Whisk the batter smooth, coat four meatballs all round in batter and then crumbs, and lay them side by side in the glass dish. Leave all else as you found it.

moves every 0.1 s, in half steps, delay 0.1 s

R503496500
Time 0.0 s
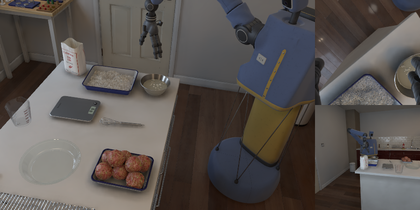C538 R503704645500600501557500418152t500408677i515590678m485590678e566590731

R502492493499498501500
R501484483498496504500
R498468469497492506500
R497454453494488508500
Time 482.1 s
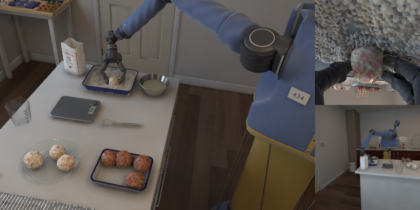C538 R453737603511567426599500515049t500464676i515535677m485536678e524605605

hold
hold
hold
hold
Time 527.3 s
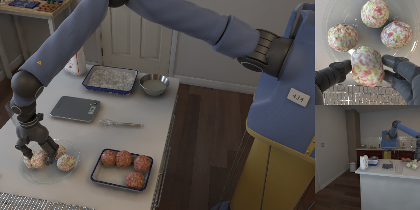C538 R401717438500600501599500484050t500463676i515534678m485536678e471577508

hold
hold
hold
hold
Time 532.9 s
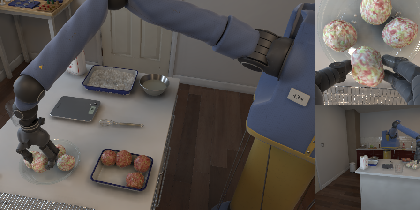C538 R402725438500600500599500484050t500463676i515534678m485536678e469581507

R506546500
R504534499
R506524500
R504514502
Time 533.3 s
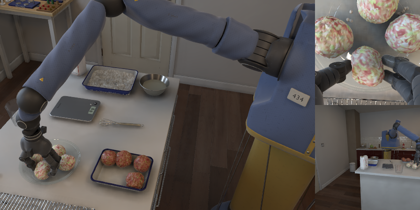C538 R402734438500600500599500484050t500463676i515534678m485536678e468585504

R504508502
hold
hold
hold
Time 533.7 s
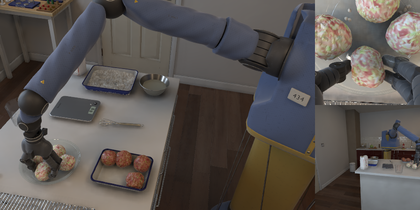C538 R402735438500600500599500484050t500463676i515534678m485536678e468586504

hold
Rt500503500i500499500m500497500
Rt500497500i500504500m500502500
R504496502t500491500i500510500m500508500
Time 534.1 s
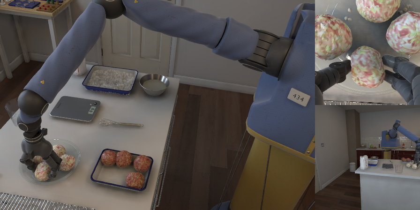C538 R402735438500600500599500484051t500462676i515535678m485537678e468586504

Rt500490500i500512500m500510500
Rt500491500m500509500
R503494500t500495500m500505500
R503486500t500498500
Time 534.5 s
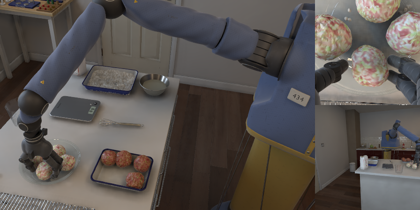C538 R402735438500600500599500484072t500452676i515546678m485547678e468586504

R504476502
R504456502
R504440502e504486507
R503440500
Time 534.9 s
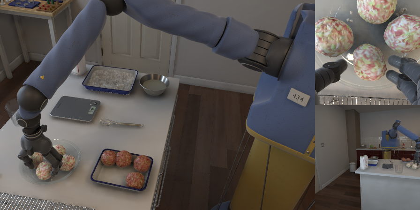C538 R402728438500600500599500484073t500452676i515547678m485547678e469582507

R501454501
R503474500
hold
R503496500
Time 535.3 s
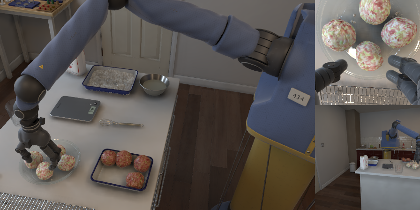C538 R402722438500600500599500484073t500452676i515547678m485547678e470580508

hold
hold
hold
hold
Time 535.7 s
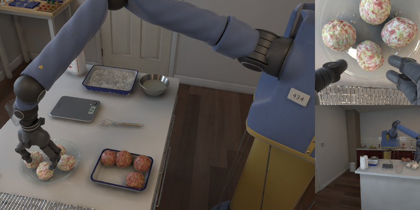C538 R402722438500600500599500484073t500452676i515547678m485547678e470580508

hold
R508488500t500498500i500503500m500502500
R517476501t500489500i500511500m500511500
R534458504t500487500i500514500m500513500
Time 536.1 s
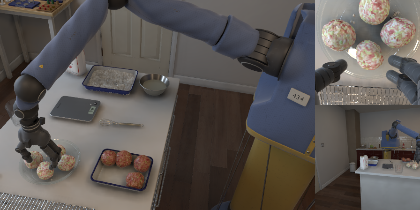C538 R403720438500600500599500484078t500449676i515549678m485549678e470579510

R552444506i500511500m500511500
R572434507
R585428506t500498500
R593424506
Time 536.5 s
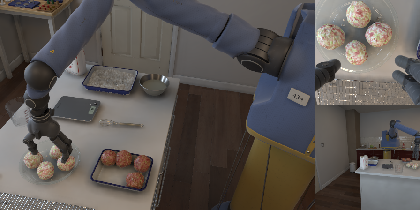C538 R417707439499600499599501484099t500439676i515560678m485560678e475573522

R596424506
R589430505e518490546
R576442506
R556456505
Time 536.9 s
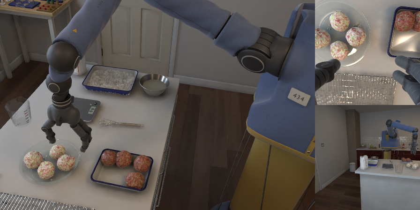C538 R435693440499600499599501484099t500438676i515560678m485560678e480570535

R538470503
R520484501
hold
hold
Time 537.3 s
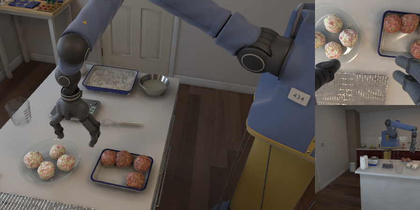C538 R439689441499600500599501484099t500438676i515560678m485560678e481569536

R504496502
hold
hold
hold
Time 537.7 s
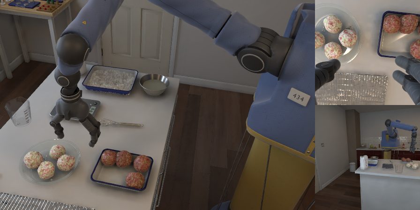C538 R439689441500600500599500484099t500438676i515560678m485560678e481569536

hold
hold
hold
hold
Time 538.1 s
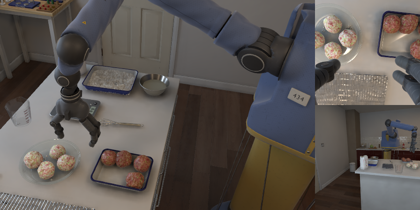C538 R439689441500600500599500484099t500438676i515560678m485560678e481569536

hold
hold
hold
hold
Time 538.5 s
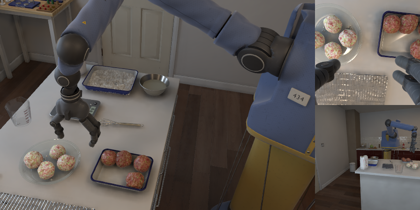C538 R439689441500600500599500484099t500438676i515560678m485560678e481569536

hold
hold
hold
hold
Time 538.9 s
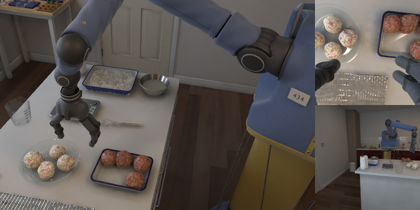C538 R439689441500600500599500484099t500438676i515560678m485560678e481569536

hold
hold
hold
hold
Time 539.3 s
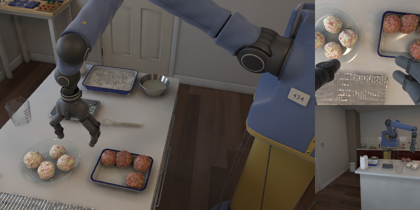C538 R439689441500600500599500484099t500438676i515560678m485560678e481569536

done
